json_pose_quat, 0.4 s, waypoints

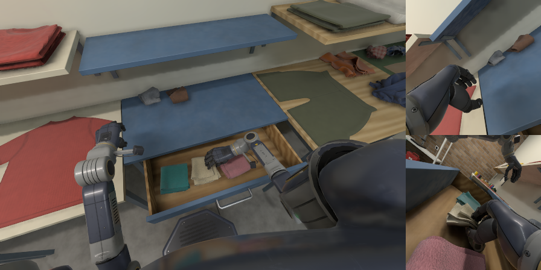R 364 -156 712, 1 47 -88, 2 88 47, 16, tips 18 31 124, 21 63 126, 5 63 126, -14 66 123, -30 68 110. L 511 177 932, 47 0 -89, -89 1 -47, 41, tips 15 -19 125, 21 -74 125, 4 -75 125, -12 -75 122, -28 -77 110. Base. Head -18 56. Camera 100 -23 1431, 53 -17 -83, -31 -95 0
{"right": {"position": [0.364, -0.156, 0.712], "rotation": [0.002, 0.012, 0.970, 0.243], "gripper": 0.016, "thumb": [0.018, 0.031, 0.124], "index": [0.021, 0.063, 0.126], "middle": [0.005, 0.063, 0.126], "ring": [-0.014, 0.066, 0.123], "little": [-0.030, 0.068, 0.110]}, "left": {"position": [0.511, 0.177, 0.932], "rotation": [0.170, -0.683, 0.690, -0.169], "gripper": 0.041, "thumb": [0.015, -0.019, 0.125], "index": [0.021, -0.074, 0.125], "middle": [0.004, -0.075, 0.125], "ring": [-0.012, -0.075, 0.122], "little": [-0.028, -0.077, 0.110]}, "base": [0.000, 0.000, 0.000], "head": [-0.315, 0.976]}

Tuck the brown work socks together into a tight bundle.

{"right": {"position": [0.364, -0.158, 0.714], "rotation": [0.003, 0.014, 0.970, 0.243], "gripper": 0.041, "thumb": [0.014, 0.019, 0.125], "index": [0.021, 0.074, 0.126], "middle": [0.004, 0.075, 0.125], "ring": [-0.012, 0.075, 0.122], "little": [-0.028, 0.077, 0.109]}, "left": {"thumb": [0.015, -0.018, 0.125], "little": [-0.028, -0.077, 0.109]}, "head": [-0.312, 0.975]}
